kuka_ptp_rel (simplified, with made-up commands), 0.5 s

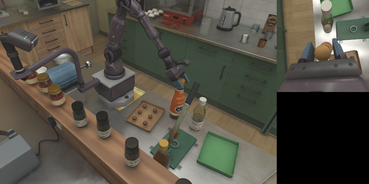R joints -9 13 14 131 -113 13 123, 392 124 240, 66 9 -74, 12 -99 0, 53. Camera 782 -612 832, -54 56 -63, 72 69 1

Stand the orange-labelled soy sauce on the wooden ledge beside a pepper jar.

PTP_REL {A1 -0.93, A2 -0.84, A3 -1.10, A4 -0.27, A5 3.68, A6 -0.72, A7 -3.60}
GRIP(26.7)
